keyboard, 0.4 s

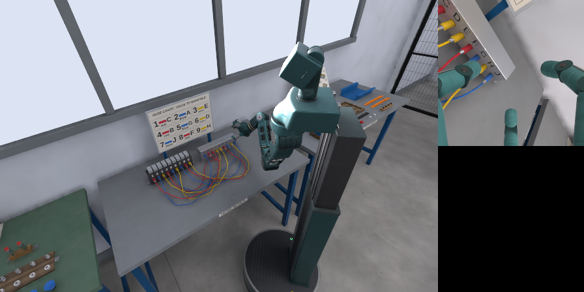R 57 820 1201, -45 55 70, 58 -42 70, 83, tips 0 -50 152, 43 25 152, -43 25 153. Base. Camera 1030, -5 62 79, 100 8 0

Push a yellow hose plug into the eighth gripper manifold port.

esc
